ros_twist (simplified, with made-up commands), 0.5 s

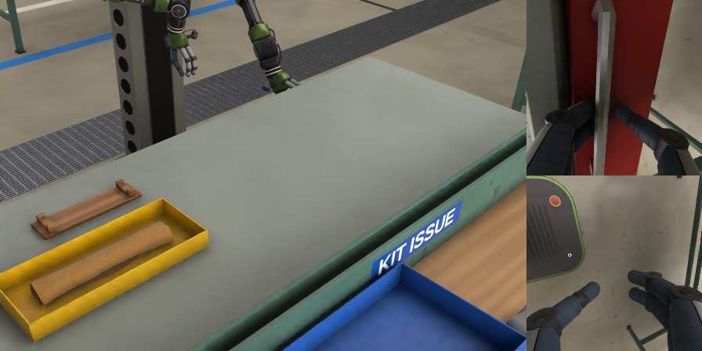R 216 -93 783, 37 -2 -93, 93 -3 37, 33, tips 0 -26 145, 12 24 146, -12 24 146. L 582 113 719, 94 -4 -34, -34 2 -94, 3, tips 0 11 145, 12 -9 147, -12 -10 147. Base. Camera 1860 -1442 1724, -57 61 -54, 72 69 2

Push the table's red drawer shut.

right_twist: {linear: {x: -0.001, y: 0.000, z: 0.000}, angular: {x: 0.00, y: 0.00, z: 0.00}}
right_gripper: {position: 0.033}
right_thumb: {thumb_x: 0.000, thumb_y: 0.000, thumb_z: 0.000}
right_index: {index_x: 0.000, index_y: 0.000, index_z: 0.000}
right_middle: {middle_x: 0.000, middle_y: 0.000, middle_z: 0.000}
left_twist: {linear: {x: -0.017, y: 0.000, z: 0.010}, angular: {x: -0.01, y: 0.00, z: 0.00}}
left_gripper: {position: 0.053}
left_thumb: {thumb_x: 0.000, thumb_y: 0.033, thumb_z: 0.000}
left_index: {index_x: 0.000, index_y: -0.054, index_z: -0.006}
left_middle: {middle_x: 0.000, middle_y: -0.055, middle_z: -0.006}
cmd_vel: {linear: {x: 0.000, y: 0.000}, angular: {z: 0.000}}
